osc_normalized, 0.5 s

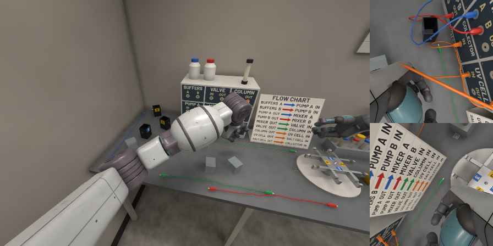R 672 -618 1041, 38 88 -27, 21 -36 -91, 7, tips 24 39 133, 26 78 136, 8 55 93. L 744 -332 954, 20 -79 -57, -17 -60 78, 6, tips 24 -40 133, 28 -77 135, 9 -55 93. Base. Camera 227 -8 1412, 81 -5 -58, -7 -100 0

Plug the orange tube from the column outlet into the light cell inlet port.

[0.000, 0.000, 0.000, 0.000, 0.000, 0.000, 0.89, 0.000, 0.000, 0.000, 0.000, 0.000, 0.000, 0.000, 0.000, 0.000, 0.000, 0.000, 0.000, 0.000, 0.000, 0.000, 0.88, 0.000, 0.000, 0.000, -0.007, 0.000, -0.002, 0.000, 0.000, 0.000, -0.003, 0.001, 0.000]
